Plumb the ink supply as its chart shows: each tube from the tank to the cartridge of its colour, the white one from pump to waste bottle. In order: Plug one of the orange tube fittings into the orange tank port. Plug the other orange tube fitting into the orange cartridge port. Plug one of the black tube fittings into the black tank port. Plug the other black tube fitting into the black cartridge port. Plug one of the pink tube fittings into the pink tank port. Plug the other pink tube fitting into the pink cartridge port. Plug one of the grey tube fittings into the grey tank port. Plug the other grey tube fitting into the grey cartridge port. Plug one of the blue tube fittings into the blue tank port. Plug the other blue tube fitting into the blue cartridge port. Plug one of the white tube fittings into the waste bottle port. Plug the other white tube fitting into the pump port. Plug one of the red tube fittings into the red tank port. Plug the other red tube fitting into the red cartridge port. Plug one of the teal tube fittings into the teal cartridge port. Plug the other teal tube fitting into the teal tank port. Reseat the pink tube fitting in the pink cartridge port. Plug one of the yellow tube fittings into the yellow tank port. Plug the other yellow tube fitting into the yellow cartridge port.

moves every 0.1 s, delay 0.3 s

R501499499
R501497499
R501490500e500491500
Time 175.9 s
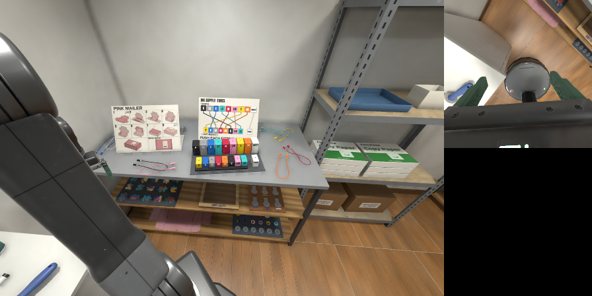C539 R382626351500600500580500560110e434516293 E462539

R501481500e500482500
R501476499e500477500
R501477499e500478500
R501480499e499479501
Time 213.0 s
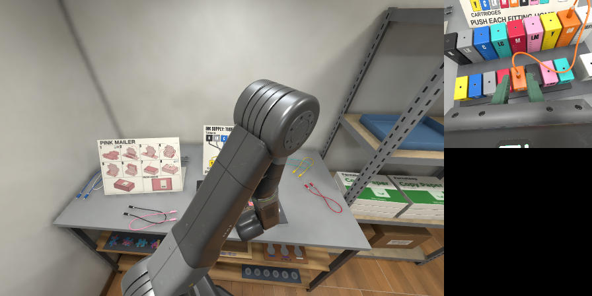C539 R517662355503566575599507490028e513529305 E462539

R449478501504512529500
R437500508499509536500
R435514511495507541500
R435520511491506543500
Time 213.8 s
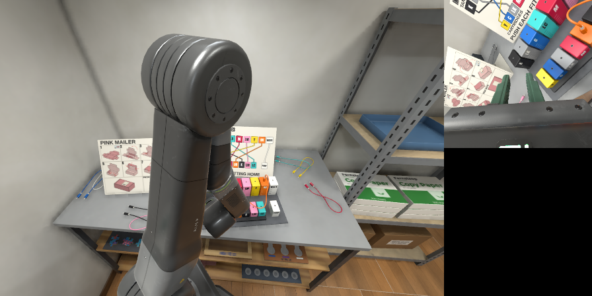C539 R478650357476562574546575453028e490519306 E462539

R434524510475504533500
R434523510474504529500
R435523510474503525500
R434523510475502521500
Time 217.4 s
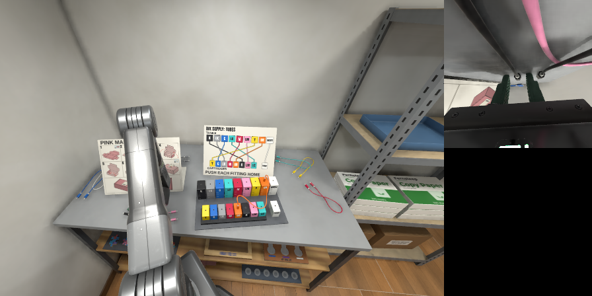C539 R383696376420557519477500403028e435568364 E462539

hold
hold
hold
hold
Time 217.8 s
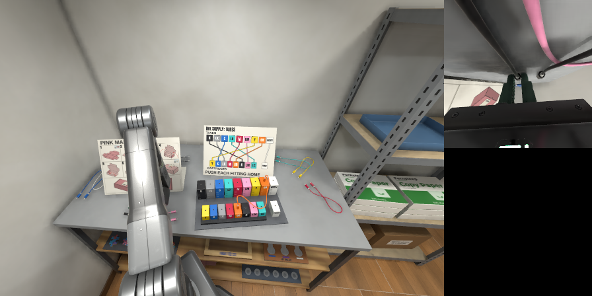C539 R384696376420557519477500403011e435568364 E462539

R500493499
R500486499501500499500
R501473500504498500500
R502461500506496500500
R505448501511493500500
R506440502515491500500
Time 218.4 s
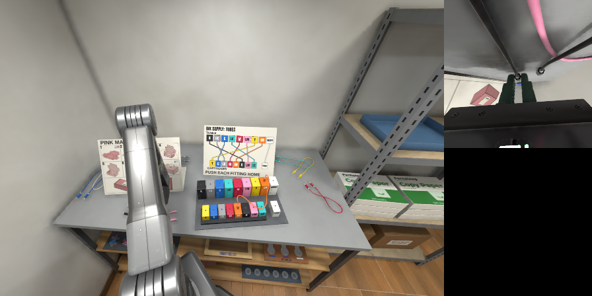C539 R384692375420557519478501403011e436562361 E462539

R508436503518489500500
R509435504520487499500
R509435504523486498500
R509435504524485497500
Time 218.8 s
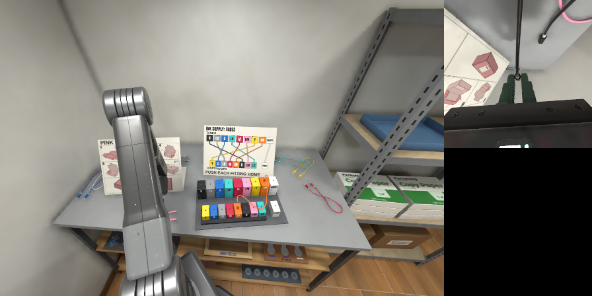C539 R385673376419555520486515402011e440547351 E462539

R509434503526485495500
R509434504527485494500
R509435504528485493500
R510435504529485492500
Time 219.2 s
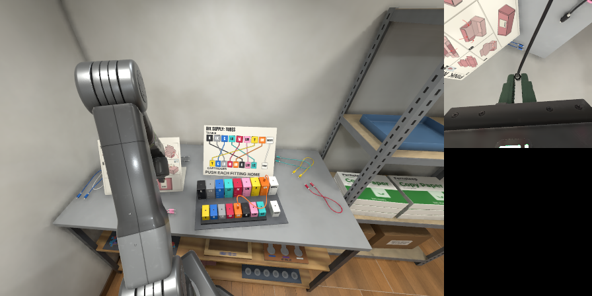C539 R389645378416551520507546412011e447528330 E462539

R510435503529485491500
R509435504528486491500
R509435504528488490500
R509435504528489490500
